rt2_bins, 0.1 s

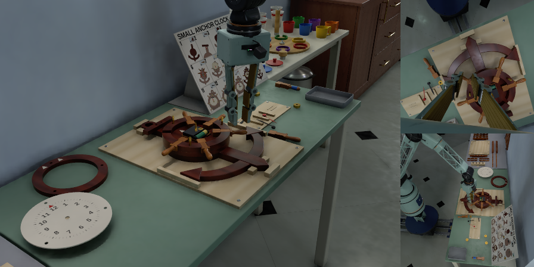R 783 -95 110, 1 1 -100, 50 86 2, 29. Base. Camera 175 898 657, 53 -71 -46, -80 -60 -1

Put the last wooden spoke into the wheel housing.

0 118 111 124 128 128 152 213 128 128 128
